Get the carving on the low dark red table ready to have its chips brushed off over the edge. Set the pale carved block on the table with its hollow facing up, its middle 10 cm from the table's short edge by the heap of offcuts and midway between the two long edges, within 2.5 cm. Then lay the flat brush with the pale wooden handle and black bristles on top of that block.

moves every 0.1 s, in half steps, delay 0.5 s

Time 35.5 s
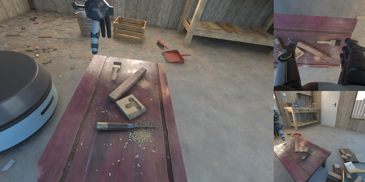C543 R461576412500600500503500600152t500408676i530590678m500590678r470590678e426397398

hold
Ri500503499r500503499
Ri500513494r500513494
Ri500520490r500520490
Ri500528483r500528483
Ri500521485r500521485
Ri500511491r500511491
Ri500505496r500505496
R500500500
Ri500507494r500507494
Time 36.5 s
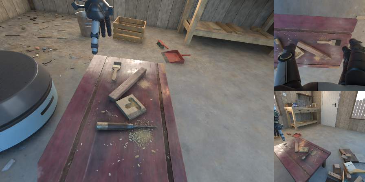C543 R461576412500600500503500600152t500408676i530606671m500590678r470606671e426397397

R506504492499492502500t500504500m500497500
R519512479495480504500t500507500m500493500
R525518471492470504500t500510500m500490500
R526518472490466503500t500510499m500490499
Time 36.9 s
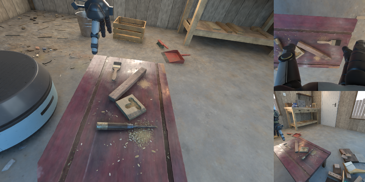C543 R461576412500600500503500600152t500407676i530619662m500590678r470619662e426397397

R523518473489466504500t500505501i500499501m500492502r500499501
R525520471489464504500t500497500i500500499m500501500r500500499
R529520469491464506500t500499500m500500499
R527520468491464506500t500502499i500501499r500501499
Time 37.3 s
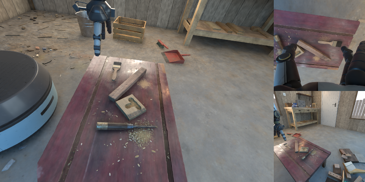C543 R464577409498600497493503600148t500413676i530625657m500584679r470625657e428398397

R530522467489464504500t500503500m500499500
R530522467489464504500t500511502i500501499m500484503r500501499
R528522466489464504500t500501500i500503497m500499500r500503497
R528520466490464503500t500503500m500496500
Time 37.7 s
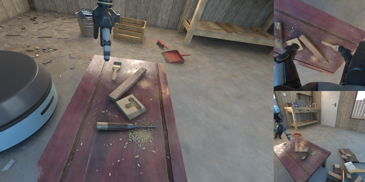C543 R470582402496599489464509593138t500417677i530622660m500578679r470622660e432405396

R527520468489464504500t500497498i500505496m500508498r500505496
R528522466489464504500
R528524466489464504500
R528522466490464503500
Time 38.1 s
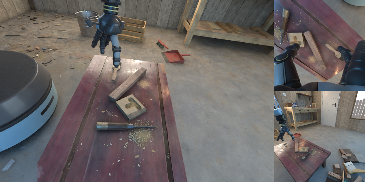C543 R475586396496598481443513581124t500423677i530621661m500570680r470621661e435410396

R527520468490464503500
R528520466489464504500
R528522466489464504500
R528522466489464504500
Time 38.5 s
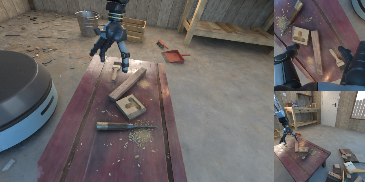C543 R482591387499596473420516558131t500421676i530624657m500576678r470624657e439417396

R525520467490464503500
R527522465490464503500
R528522466490464503500
R527524468489464504500
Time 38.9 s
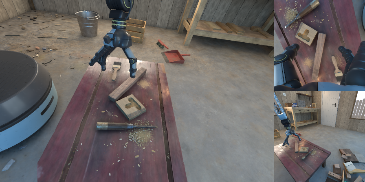C543 R488595381503594467408516537132t500421675i530625657m500576678r470625657e441422396

R525524467489464504500
R526524469490464503500
R524526468490464503500
R522530471489464504500e505538536
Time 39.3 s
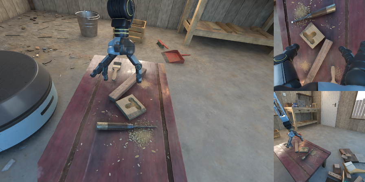C543 R494600374509592462402514510132t500421675i530625657m500576678r470625657e444428397

R519532475489464504500e503542545
R519530479490464503500e500544556
R513528482492468504500e497544563
R506524489492472504500e493546572
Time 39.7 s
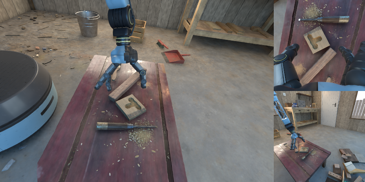C543 R500606366518589459403510479132t500421675i530625657m500576678r470625657e446436401

R505522494493476502500e485550589
R501524496493478502500e490546563
R501530498493482502500e504530505
R502528497497486500500e513512462
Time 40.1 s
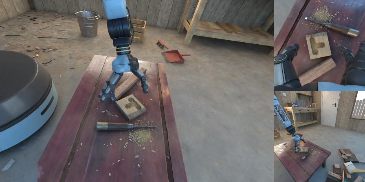C543 R504612361525587458410505457132t500421675i530625657m500576678r470625657e447443407

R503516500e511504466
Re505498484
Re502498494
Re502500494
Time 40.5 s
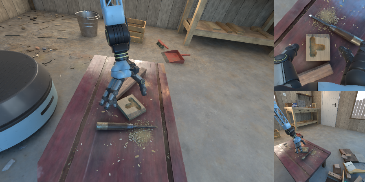C543 R505617360529586459419499441132t500421675i530625657m500576678r470625657e445452421

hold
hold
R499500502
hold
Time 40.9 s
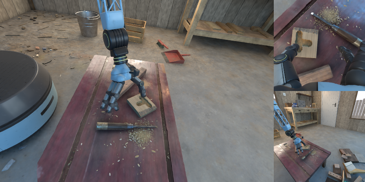C543 R505620360531586459422499437132t500421675i530625657m500576678r470625657e447454416

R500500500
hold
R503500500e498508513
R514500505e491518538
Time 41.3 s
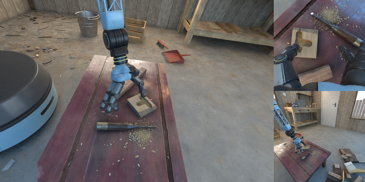C543 R505620360531586460422499438132t500421675i530625657m500576678r470625657e447454416

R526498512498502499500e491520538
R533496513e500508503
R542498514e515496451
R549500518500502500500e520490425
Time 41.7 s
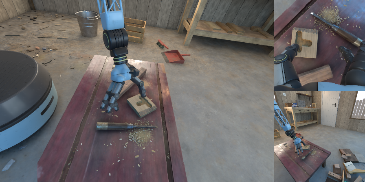C543 R505620360531586460422499438132t500421675i530625657m500576678r470625657e447454416

R547498518500504500500e515494434
R535496514e511500453
R520498507e505502481
R508498503500500500500e501500496
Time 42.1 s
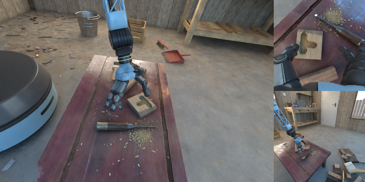C543 R511620362531585459421499438132t500421675i530625657m500576678r470625657e446456420

Re500500500
hold
R500502500t500505500m500498500
R500506500t500507500m500495500
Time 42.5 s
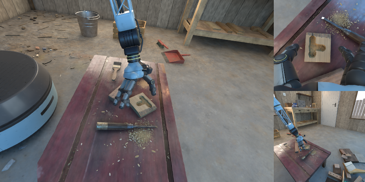C543 R519619366530585458420499440132t500421675i530625657m500576678r470625657e449455406

R500510500503500500500m500495500
R502510501m500495500
R502510501
R500512500t500500501i500499501m500495501r500499501
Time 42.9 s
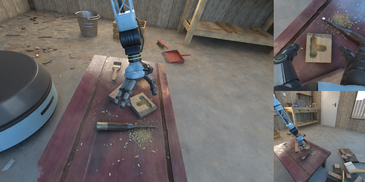C543 R519619366530585457420498440132t500421675i530625657m500576678r470625657e450455405

R500512500t500498500i500499500m500499500r500499500
R500512500t500501500
R500512500i500501499r500501499
R498512499
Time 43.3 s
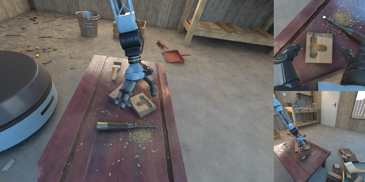C543 R520622366530586459420499440120t500427675i530625657m500570678r470625657e450457405

R500510500
R500510500
R500512500
R500512500
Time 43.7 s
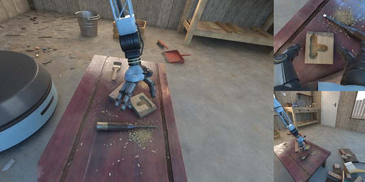C543 R519624366530586459420499440118t500427676i530624657m500569678r470624657e450460405

R500512500
R500510500
R500510500
R500500500
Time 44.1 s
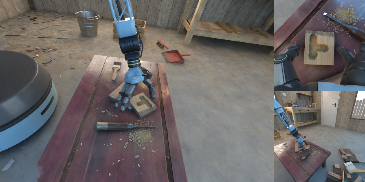C543 R519627366530586459420499440118t500428676i530625656m500569678r470625656e450462405

hold
hold
hold
hold
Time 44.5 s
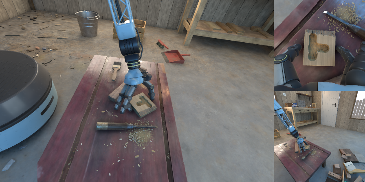C543 R520628366530586459420500440118t500428676i530625656m500570678r470625656e451464406

hold
R500496500
R500494500t500500501
hold
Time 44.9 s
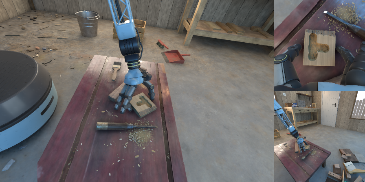C543 R520628366530586459420500440118t500428676i530625656m500570678r470625656e451464406

hold
hold
Rt500500499
hold
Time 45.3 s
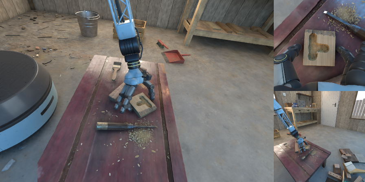C543 R520628366530586459420499440118t500428676i530625656m500570678r470625656e450463406

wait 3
Rt500507500m500491500
Rt500510500m500486501
Rm500486501
Rm500488500
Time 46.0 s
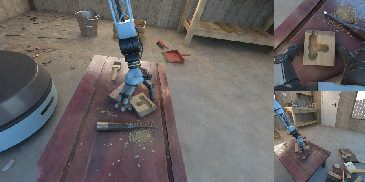C543 R520628366530586459420499440118t500428676i530625656m500570678r470625656e451463405

Rt500505500m500487500
Rt500509500m500487500
Rt500511500m500487500
Rt500513500m500487500
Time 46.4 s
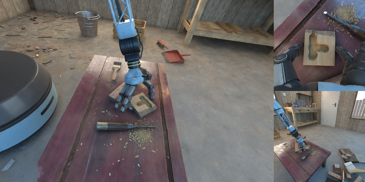C543 R520628366530586459420499440103t500434675i530625656m500560678r470625656e451463405

Rt500514500
Rt500514501
hold
hold
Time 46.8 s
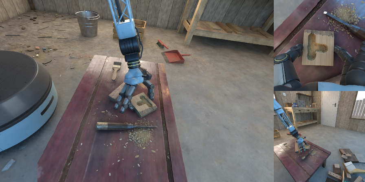C543 R520628366530586459420499440097t500437675i530625656m500557679r470625656e450463406

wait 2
R498474499
R496448492500498500500
R491432473500494500500
R481438453500494500500
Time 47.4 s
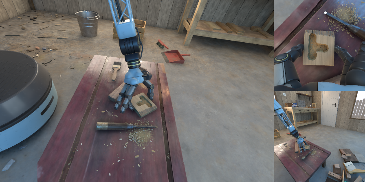C543 R520628366530586459420499440097t500438676i530625656m500558679r470625656e450463406

R480458450500496500500
R482480461499496502500
R482494464e495502519
R482492464499498502500e502490484
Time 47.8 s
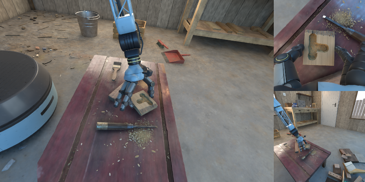C543 R519619364531586459421499438097t500439676i530625656m500559679r470625656e449455407

R485492466e509478442
R483492457500498500500e512470408
R477498445500496500500e510472392
R475496431501494498500e506474386
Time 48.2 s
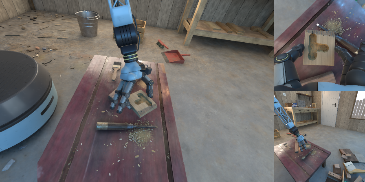C543 R515613354532586460423499436097t500439676i530625656m500559679r470625656e447451412

R469498421501492498500e501476380
R467498417501492498500e495480371
R464500412500494500500e489484366
R462500405500494500500e483490364
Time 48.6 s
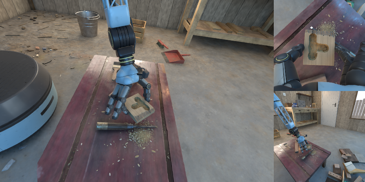C543 R511612345533586460424498435097t500439676i530625656m500559679r470625656e450446396

R460502401500492500500e476492366
R461512400501492498500e473504371
R462526411503492500500
R471542433502492501500
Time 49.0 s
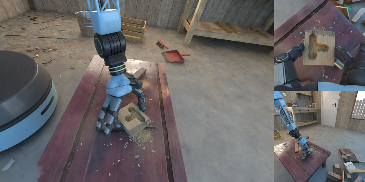C543 R504612328535586462428499431097t500439676i530625656m500559679r470625656e449442370

R481552455500492500500e482548421
R492550481e488548443
R498538493e494538468
R500518503501498498500e500522490
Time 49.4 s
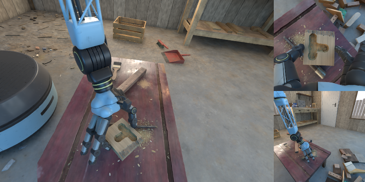C543 R497615308537586464432499427097t500439676i530625656m500559679r470625656e444443344

Re500504497
R500498500
hold
hold
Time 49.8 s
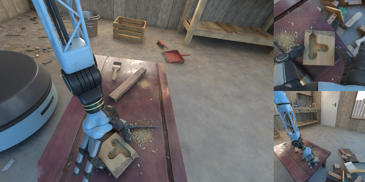C543 R494625302538586466435499424097t500439676i530625656m500559679r470625656e442452333

R500498500
hold
hold
R500500500
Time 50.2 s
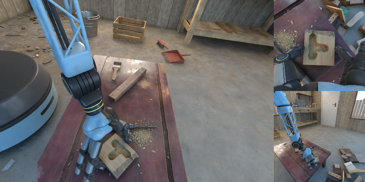C543 R494626302539586466435499424097t500439676i530625656m500559679r470625656e442453333

R500504500
R502508501
R502512501
R499512502
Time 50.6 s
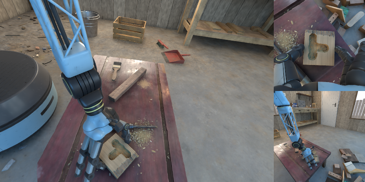C543 R494626302539586466435499424097t500439676i530625656m500559679r470625656e442453333

R500498500
hold
R500498500
hold
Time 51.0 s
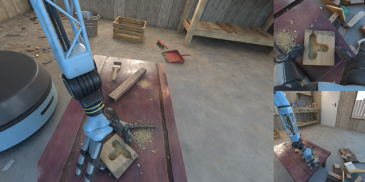C543 R495627302539586466435499424097t500439676i530625656m500559679r470625656e443455333

hold
hold
hold
Rt500488499m500510499
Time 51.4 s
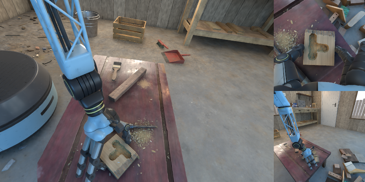C543 R495627302539586466435499424097t500439676i530625656m500559679r470625656e443455333

Rt500485498m500514498
Rt500482497
R499502502t500490499m500508499
Rt500496501m500501501
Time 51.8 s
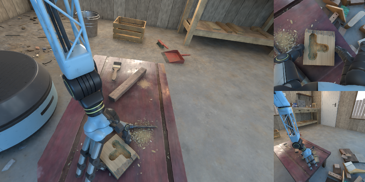C543 R495627302539586466435499424097t500439676i530625656m500559679r470625656e443455333

Rt500502502m500499501
Rt500504501m500498501
hold
Rm500499500
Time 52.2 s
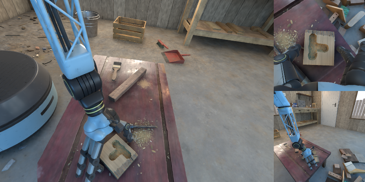C543 R495627302539586466435499424123t500425674i530625656m500572677r470625656e443455333

hold
hold
hold
hold
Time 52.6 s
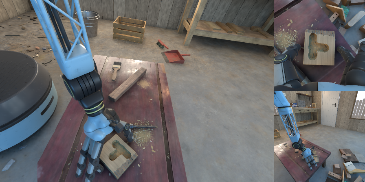C543 R494628302539586466435499424122t500426676i530625656m500571678r470625656e443455333

hold
hold
hold
hold
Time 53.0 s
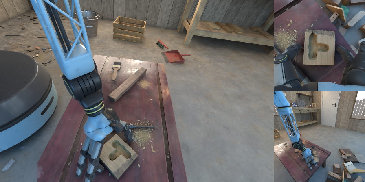C543 R494628302539586466435499424120t500427676i530625656m500571678r470625656e443455333

hold
R500474500m500499500e490474487
R498446506502502501500t500504500m500496500e484448485
R497430528506506502500t500507500m500492500
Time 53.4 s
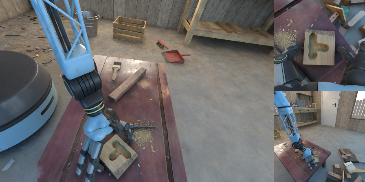C543 R494628302539586466435499424120t500427676i530625656m500571678r470625656e443455333

R496436558511510506500t500510500m500490500
R495452582517514508500t500510500m500489500
R493472598520516510500t500508500m500489500
R490490606522518511500t500506500m500489500
